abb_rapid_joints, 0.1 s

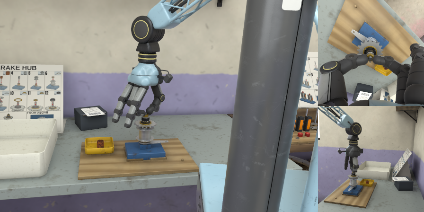R joints -1 42 48 100 -37 55 -77, 610 386 159, 0 0 -100, -78 63 0, 9, tips 0 -19 158, 30 103 173, 0 14 160, -30 103 173. Torso joints 520. Camera -309 280 453, 96 6 -27, 8 -100 4
MoveAbsJ [-1.0,42.1,48.2,100.2,-37.3,55.3,-76.6], vmax, fine, tool0;
g_MoveTo 9.4;
Set_thumb [0.0,-18.9,158.1];
Set_index [30.3,102.6,172.9];
Set_middle [0.0,13.8,159.9];
Set_ring [-30.3,102.7,172.9];
Set_torso [519.6];

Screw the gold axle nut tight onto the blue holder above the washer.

MoveAbsJ [-4.8,39.7,42.2,100.0,-32.2,53.2,-55.5], vmax, fine, tool0;
g_MoveTo 0.0;
Set_thumb [0.0,-12.6,154.9];
Set_index [30.3,99.6,174.5];
Set_middle [0.0,4.3,155.0];
Set_ring [-30.3,99.8,174.5];
